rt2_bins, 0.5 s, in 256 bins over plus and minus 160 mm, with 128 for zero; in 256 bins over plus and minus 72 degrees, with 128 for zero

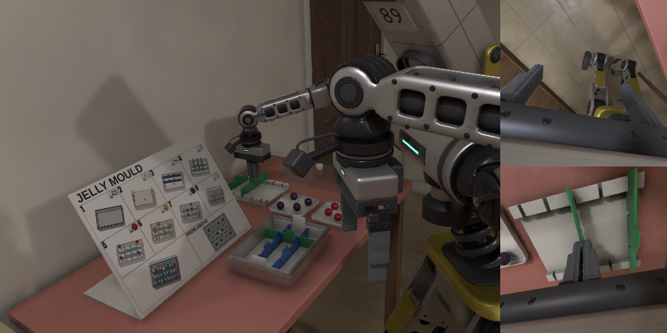R 384 -564 48, 0 0 -100, 77 -63 0, 2. L 289 281 315, 0 0 -100, 0 -100 0, 110. Base. Camera 441 780 647, -3 -92 -38, -99 7 -8

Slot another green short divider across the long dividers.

0 108 171 170 128 128 102 255 128 128 128 128 128 128 0 128 128 128
